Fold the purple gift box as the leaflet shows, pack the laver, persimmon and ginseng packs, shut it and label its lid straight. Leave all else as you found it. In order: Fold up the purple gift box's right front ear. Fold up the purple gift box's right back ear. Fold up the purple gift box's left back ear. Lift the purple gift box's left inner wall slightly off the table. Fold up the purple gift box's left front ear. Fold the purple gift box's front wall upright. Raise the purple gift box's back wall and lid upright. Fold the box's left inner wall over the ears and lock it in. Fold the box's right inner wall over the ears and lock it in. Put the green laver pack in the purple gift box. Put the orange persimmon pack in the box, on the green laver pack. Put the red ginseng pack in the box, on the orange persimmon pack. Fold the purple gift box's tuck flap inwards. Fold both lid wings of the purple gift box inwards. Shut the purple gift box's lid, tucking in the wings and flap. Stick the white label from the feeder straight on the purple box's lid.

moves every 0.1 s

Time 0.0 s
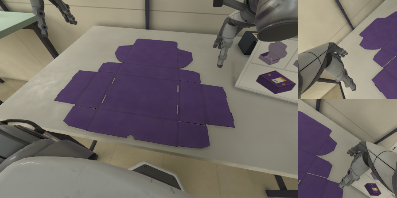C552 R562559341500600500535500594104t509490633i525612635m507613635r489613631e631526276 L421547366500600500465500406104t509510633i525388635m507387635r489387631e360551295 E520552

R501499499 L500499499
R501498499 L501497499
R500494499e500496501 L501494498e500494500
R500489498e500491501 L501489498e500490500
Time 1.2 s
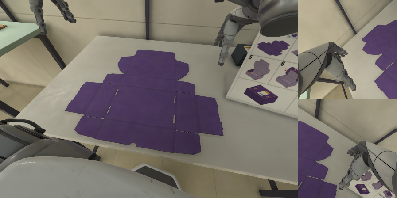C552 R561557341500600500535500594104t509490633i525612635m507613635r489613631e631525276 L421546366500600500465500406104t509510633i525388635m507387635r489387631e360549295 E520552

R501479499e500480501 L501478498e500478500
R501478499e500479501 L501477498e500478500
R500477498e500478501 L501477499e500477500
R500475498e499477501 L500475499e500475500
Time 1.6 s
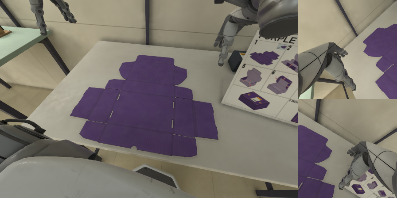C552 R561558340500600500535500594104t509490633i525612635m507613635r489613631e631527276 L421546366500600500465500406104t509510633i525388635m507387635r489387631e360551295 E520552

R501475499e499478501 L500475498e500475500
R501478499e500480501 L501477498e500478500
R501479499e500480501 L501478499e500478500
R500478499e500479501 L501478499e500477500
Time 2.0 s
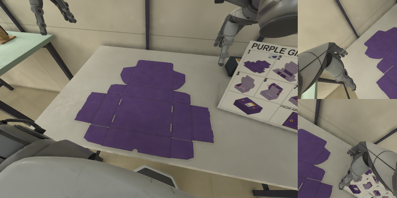C552 R562558341500600500535500594104t509490633i525612635m507613635r489613631e631525276 L421546366500600500465500406104t509510633i525388635m507387635r489387631e360550295 E520552

R500476498e499478501 L500476498e500476500
R500477498e500479500 L500476498e500477500
R501479498e500481500 L501478498e500479501
R501481499e500482501 L501480498e500480501
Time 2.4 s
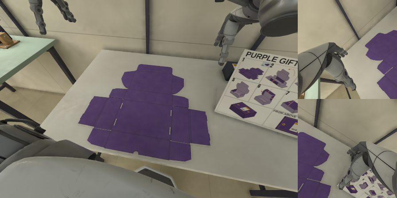C552 R562557340500600500535500594104t509490633i525612635m507613635r489613631e631526276 L421545366500600500465500406104t509510633i525388635m507387635r489387631e361550295 E520552

R501479499e500481501 L501479499e500479500
R501479498e500480501 L500479499e500478500
R501478498e500480501 L500478498e500478500
R500480498e500480501 L501480498e500479500
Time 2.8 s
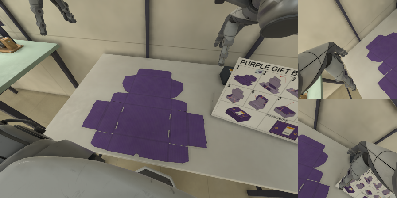C552 R562558340500600500535500594104t509490633i525612635m507613635r489613631e631527276 L421546366500600500465500406104t509510633i525388635m507387635r489387631e360551295 E520552

R500484499e500483501 L501483498e500482500
R501489499e500489501 L501488498e500488500
R501494499e500495501
hold
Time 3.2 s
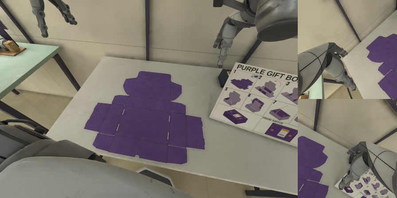C552 R562559341500600500535500594104t509490633i525612635m507613635r489613631e631526276 L421548366500600500465500406104t509510633i525388635m507387635r489387631e360551295 E520552

hold
hold
hold
B497502502
B490507509
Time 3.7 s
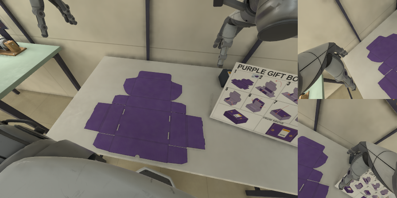C552 R561559340500600500535500594104t509490633i525612635m507613635r489613631e631526276 L421547365500600500465500406104t509510633i525388635m507387635r489387631e360551295 E520552

B480514518
L496498496 B470520526
B461526533
B454530539
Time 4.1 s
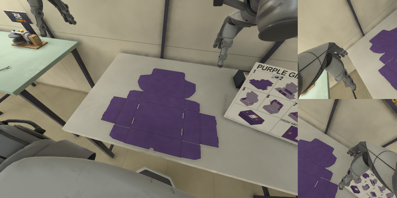C552 R561559340500600500535500594104t509490633i525612635m507613635r489613631e634526275 L421547365500600500465500406104t509510633i525388635m507387635r489387631e363551298 E520552

B448533544
B445535547
B445535547
B446534546
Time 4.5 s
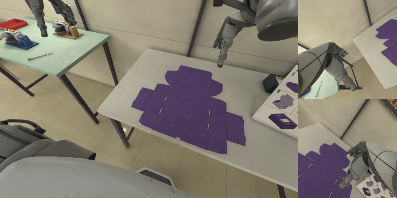C552 R562559340500600500535500594104t509490633i525612635m507613635r489613631e636526275 L421547365500600500465500406104t509510633i525388635m507387635r489387631e365551299 E520552

B450532543
B455529539
R503500499 B462525533
B471520526
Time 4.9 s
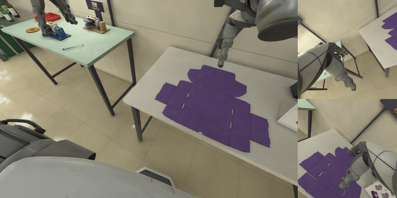C552 R562559341500600500535500594104t509490633i525612635m507613635r489613631e635526276 L422547366500600500465500406104t509510633i525388635m507387635r489387631e364551298 E520552

B481513517
B491506508
hold
hold
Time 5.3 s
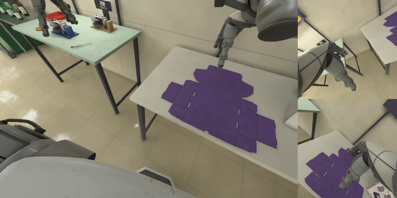C552 R562559341500600500535500594104t509490633i525612635m507613635r489613631e632526276 L422547366500600500465500406104t509510633i525388635m507387635r489387631e361550295 E520552

hold
hold
hold
hold
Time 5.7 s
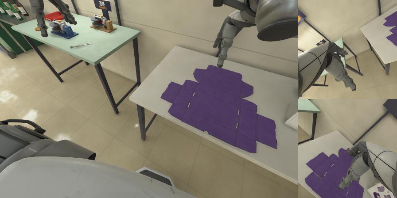C552 R561559340500600500535500594104t509490633i525612635m507613635r489613631e632526276 L421547366500600500465500406104t509510633i525388635m507387635r489387631e361551295 E520552

hold
hold
hold
hold
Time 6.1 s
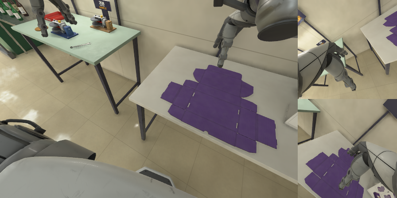C552 R562559340500600500535500594104t509490633i525612635m507613635r489613631e631526276 L421547366500600500465500406104t509510633i525388635m507387635r489387631e360551295 E520552

E487498
E460495
E426491
E395487
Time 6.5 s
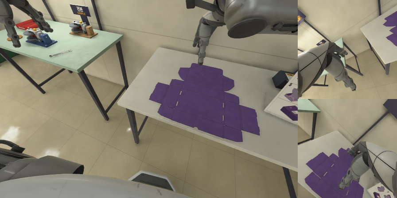C551 R540560350500600500517500599104t509490633i525612635m507613635r489613631e620526299 L397548348500600500483500401104t509510633i525388635m507387635r489387631e351551267 E509550

E376484
E373484
E386486
E414489
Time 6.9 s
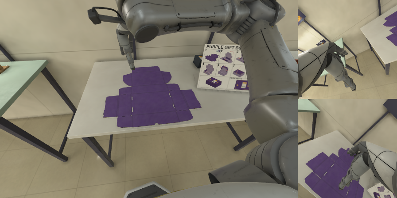C547 R481561353500600500471500596104t509490633i525612635m507613635r489613631e576528345 L354549288500600500529500404104t509510633i525388635m507387635r489387631e349553195 E483547

E449494
hold
hold
hold
